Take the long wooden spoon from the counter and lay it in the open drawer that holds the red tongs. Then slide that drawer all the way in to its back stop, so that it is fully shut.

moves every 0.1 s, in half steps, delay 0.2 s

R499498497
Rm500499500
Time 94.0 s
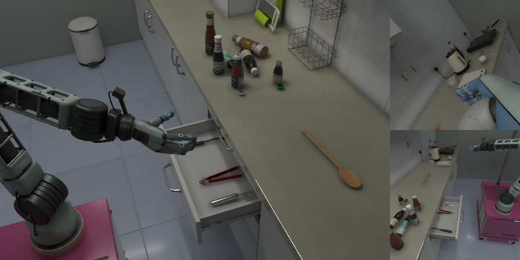C541 R485649427580524555553514416081t513490603i518589604m503590605r489590602l476588586e337631462

Ri498500500m500484499r500491501l500498501
R500500500i496500500m500463488r500464495l502480506
Ri496500500m501453468r502446473l505455497
Ri497500500m502464463r502456456l506448473
Rm501484473l504467460
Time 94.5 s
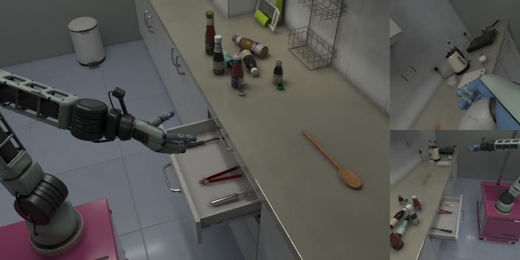C541 R485649427580524555553514416069t513490603i514589604m504553593r489554596l478566591e337631462

Rm501496488l501489468
Rm500499494l500500488
Rt500501500m500500496r500501495l500501496
R508506502496498500500t500504501i500496501
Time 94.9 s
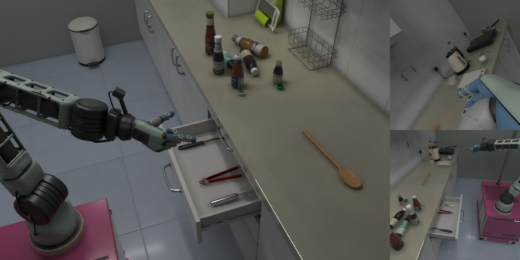C541 R485649427580524555553514416061t513489603i513589604m505537566r491533560l482532553e337631462

R523516506488494503500t500511503i500489503m500500497l501500498
R540528514480492506500t500501500i500499500m500500499
R551536519472488507500t499500500i500501500
R558542522470486508500t500498499i500503499m500500501
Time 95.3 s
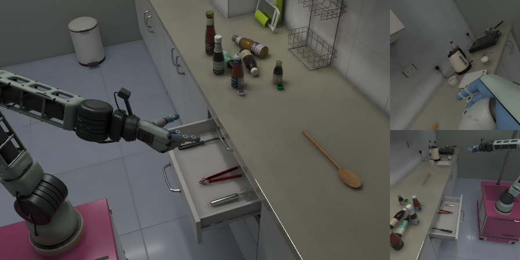C541 R489652428578529555555509417052t513495605i513582606m505537562r491534555l482533550e339631460

R560544523467486509500i500499500
R559544525465486508500t501503501i500495501
R559542525468486507500t500511502i500488502m500500498r500500499l500501499
R558540527467484509500t500506501i500495501m501500500r501500500
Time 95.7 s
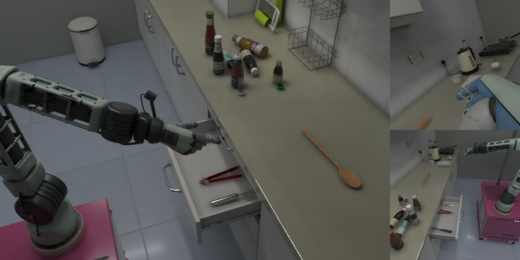C541 R501662434570547554563494423053t513494604i513584605m505537562r491534555l482532550e351629456

R558538527465484508500t500516501i500485501m500500498r500500499l500500499
R555538528465486508500t500498499i500502499m500500501r500500501l500500501
R555538528468486507500t500495499i500504499
R555536528468486507500t500505500i500495500m500499500r500500499l500500499
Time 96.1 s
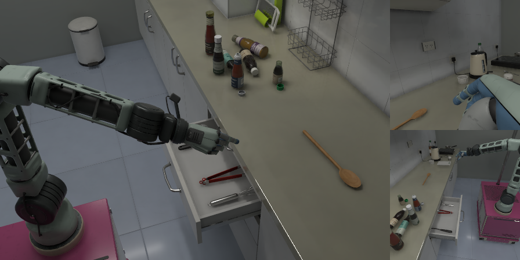C541 R515673440560566546573478435034t513507606i513571607m505537561r492534555l482533549e368629454

R556536531467486509500t500498499i500501499m500500501r500500501l500499500
R556534531465486508500t500499499i500500499r500500501l501500500
R555532530465486508500t500497499i500502499r500500501l500500501
R555530528467486509500t500501499i500498499
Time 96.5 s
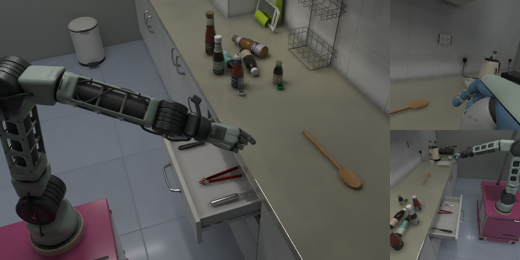C541 R526680446552578535580470448037t513505606i513572606m505536562r492534555l482533550e378630453

R556528531467486509500t500503500i500497500e564516514
R557528529465484508500t500504500i500497500e566518520
R558528527466484506500e566522528
R560526532468486507500t500512499i500487499m500500498r500500498l501500499e566524533
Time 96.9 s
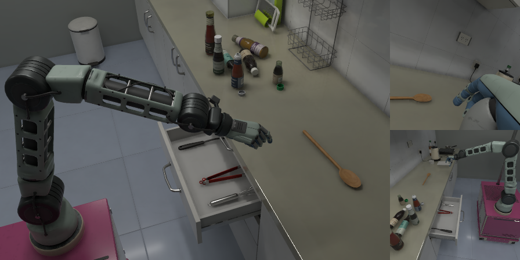C541 R538687452543588519587465466037t513505605i513572605m505537563r492534556l482533550e392633457

R559524530467486509500t500502500i500496500m500500499r500500499l501500500
R562524529465486508500t500503500i500498500
R562524529465486508500t500504500i500496500
R564524529465486508500t500514498i501485497m500500498r500500498l500500498
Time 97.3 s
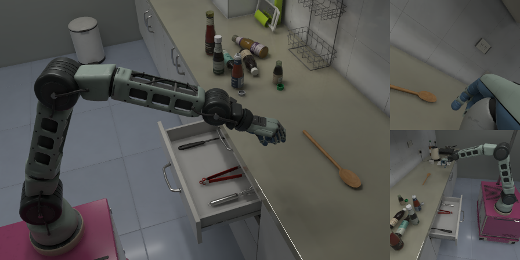C541 R553694459536593498593464487028t513511605i513565605m505537562r492534555l483533550e410640465

R565522530468484507500t500502500i500498500m500500501r500500501l499500500
R566524528468484507500t501511498i501490498m500500499r500500499l500500499
R567526527468486507500t500498501i499505502m500500502r500500501l500500501
R570528530465486508500t500501500i499500500m500500501
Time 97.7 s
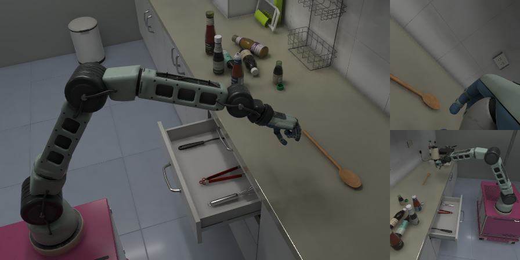C541 R568699465531593478595470506016t513519604i513557605m505537561r492534555l482533549e425649471

R570530530465486508500t499496501i499506501r500500501
R572534531468486507500
R573538532468486507500
R573546532468486507500
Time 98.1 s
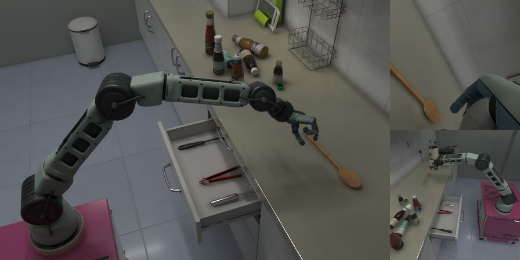C541 R583706471529586458595480523017t513518604i513560605m505537562r492534555l482533550e442664477

R572554531471486506500
R558552522478490505500
R539540516485494504500
R521520507493496501500
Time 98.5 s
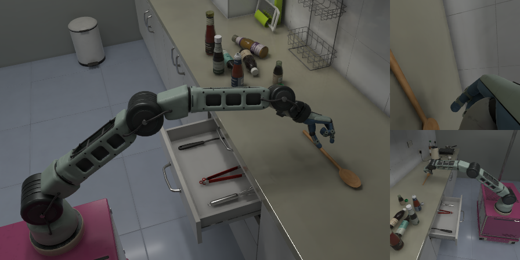C541 R597716477529578444593490534018t512518605i513561605m505537562r492534555l482533550e455680480

R506508501
hold
R498498499
Rt500501500i500499500
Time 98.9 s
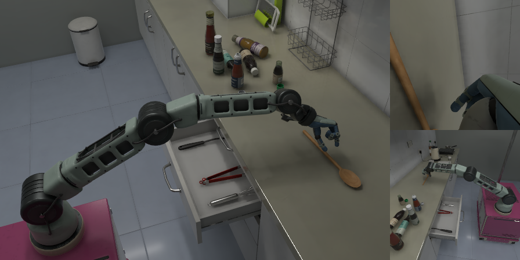C541 R601720479529576441593493537018t512518605i513561605m505537562r492534555l482533550e461691480

R503508495
R507522490t500502500
R510536487t500504499i500497499
R511538485t501509498i501492498m500500499r500500499l500500499
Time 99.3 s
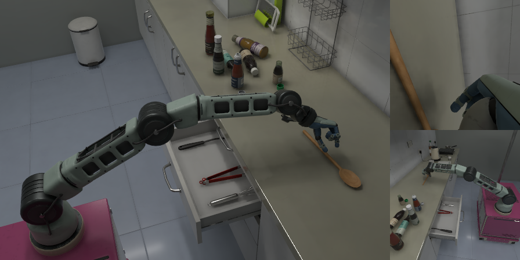C541 R602722478529576441593493537017t513518605i513560605m505537562r492534555l482533550e461691480

R508536488t500502500i500498500m500500501r500501500l501500500
R503532495t500505499i500495499m500500499r500500499l500500499
R499524497t499496501i499504501m500500501r500500501l500500501
R499520497t500504500i500497500m500500499r499500500l500501500
